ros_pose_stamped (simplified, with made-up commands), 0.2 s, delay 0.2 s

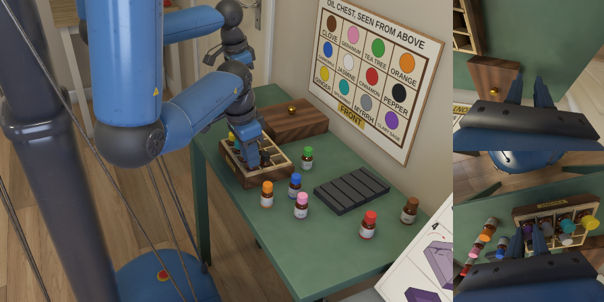R 307 -69 71, 21 0 -98, 1 100 0, 20. L 409 199 112, 21 0 -98, -1 100 0, 25. Base. Camera -34 -762 657, 30 75 -59, 92 -38 -1
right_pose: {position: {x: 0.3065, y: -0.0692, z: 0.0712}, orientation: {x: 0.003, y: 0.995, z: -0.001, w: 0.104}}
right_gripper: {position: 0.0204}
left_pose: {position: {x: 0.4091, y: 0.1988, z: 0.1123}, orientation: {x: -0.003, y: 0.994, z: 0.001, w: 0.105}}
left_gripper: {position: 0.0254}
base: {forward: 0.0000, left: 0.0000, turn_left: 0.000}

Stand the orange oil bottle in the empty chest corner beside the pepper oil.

right_pose: {position: {x: 0.3064, y: -0.0694, z: 0.0706}, orientation: {x: 0.002, y: 0.995, z: 0.000, w: 0.104}}
right_gripper: {position: 0.0354}
left_pose: {position: {x: 0.4091, y: 0.1987, z: 0.1123}, orientation: {x: -0.003, y: 0.994, z: 0.001, w: 0.105}}
base: {forward: -0.0001, left: -0.0001, turn_left: 0.000}
